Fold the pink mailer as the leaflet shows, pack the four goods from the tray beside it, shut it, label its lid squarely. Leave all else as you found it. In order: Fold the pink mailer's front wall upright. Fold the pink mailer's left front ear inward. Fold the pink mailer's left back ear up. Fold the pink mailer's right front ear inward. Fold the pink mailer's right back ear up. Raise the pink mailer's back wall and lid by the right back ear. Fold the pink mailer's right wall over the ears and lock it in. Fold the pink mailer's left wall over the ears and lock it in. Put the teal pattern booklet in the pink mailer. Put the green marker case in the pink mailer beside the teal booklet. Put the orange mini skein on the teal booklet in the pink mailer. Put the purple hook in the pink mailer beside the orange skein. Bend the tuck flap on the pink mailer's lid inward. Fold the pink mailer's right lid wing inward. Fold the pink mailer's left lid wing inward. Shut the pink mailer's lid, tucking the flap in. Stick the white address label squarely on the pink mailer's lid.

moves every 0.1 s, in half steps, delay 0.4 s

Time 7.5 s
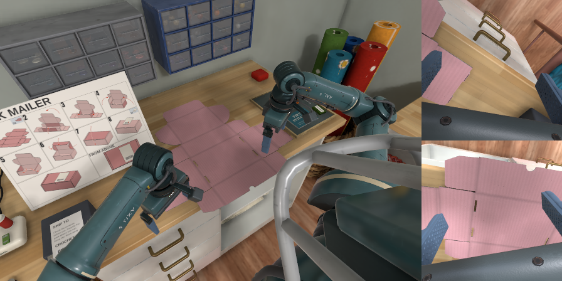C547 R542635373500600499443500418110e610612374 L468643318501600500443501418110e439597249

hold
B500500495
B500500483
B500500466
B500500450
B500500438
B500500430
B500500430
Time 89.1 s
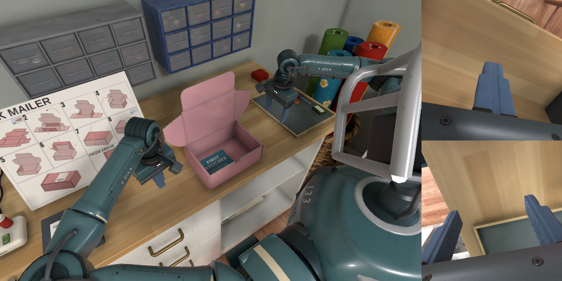C547 R560650420500600499449500586074e636602403 L457646340500600499428500431000e440597268

R613530573502506499500
R613532573500506500500
R614530575500506500500
R599526565
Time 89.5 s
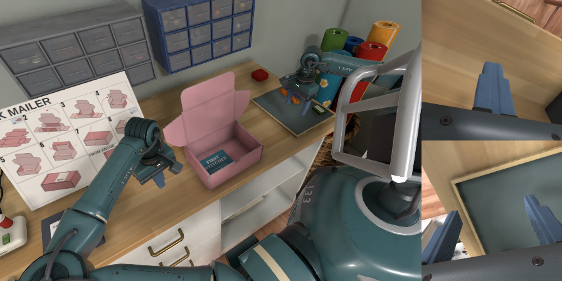C547 R585656436500600499453500588074e651605397 L457646340500600499428500431000e440597268

R576520548502504499500
R548514531
R520506514
R501500504
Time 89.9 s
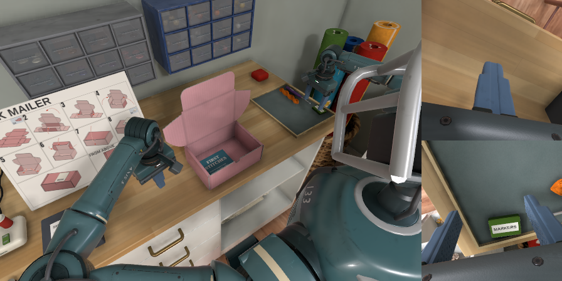C547 R609662451500600499457501590074e657609393 L457646340500600499428500431000e440597268

hold
hold
R500500500
R500506500
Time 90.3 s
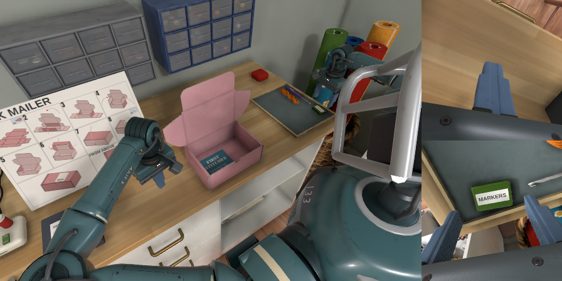C547 R617664456500600500458500591074e658610393 L457646340500600499428500431000e440597268

R502530499500502500500
R504558500500506500500
R504566500
R503554501
R500530500
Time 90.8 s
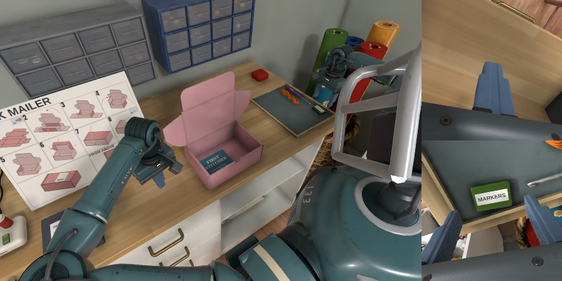C547 R617665456500600500458500591074e658610393 L456646340500600499428500431000e440597268

hold
R500500500
R500500500500500500495
hold
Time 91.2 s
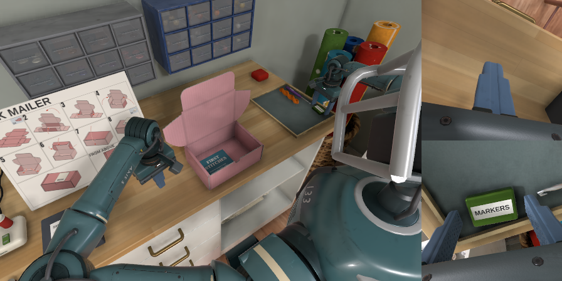C547 R618677456500600500460500592074e657613393 L457646340500600499428500431000e440597268

R500500500500500500483
hold
hold
hold
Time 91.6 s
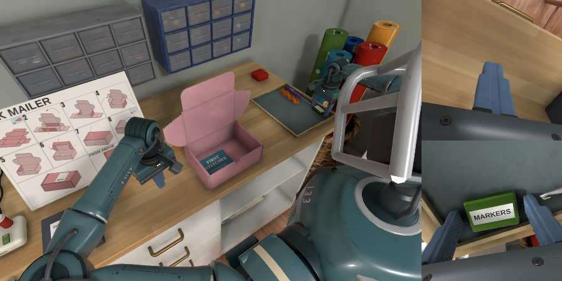C547 R618678456500600500460500592069e657613393 L457646340500600499428500431000e440597268

hold
hold
hold
R498500501
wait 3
R502472499e501488497
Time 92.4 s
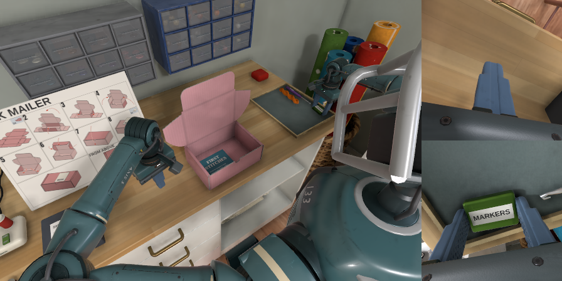C547 R618678456500600500460500592055e657613393 L457646340500600499428500431000e440597268

R502444499500502500500e503482497
R497420497e503478497
R485418489500500500500e501478497
R458432473500496500500e496480501
R430454456
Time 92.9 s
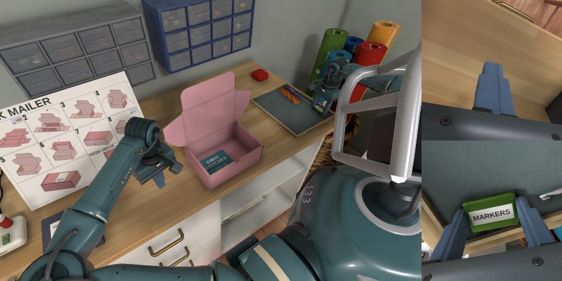C547 R618674457500600500461500592055e658611393 L457646341500600499428500431000e440597268

R405470440498494501500
R390476430498494501500
R385478426500494500500
R385480426500494500500
